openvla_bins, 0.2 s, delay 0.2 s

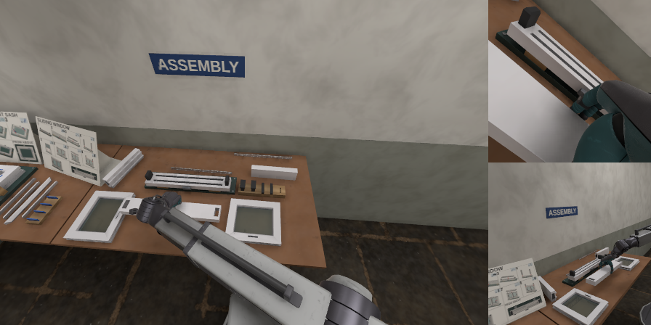R -329 208 874, -2 66 75, 7 -75 66, 65, tips 15 3 123, 24 83 123, 6 82 123, -8 28 64, -17 31 56. Base. Head 5 48. Camera 873, 0 -67 -74

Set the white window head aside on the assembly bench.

129 130 130 128 128 128 137 128 128 128 128 128 128 128 128 128 128 128 128 128 128 128 128 128 128 128 128
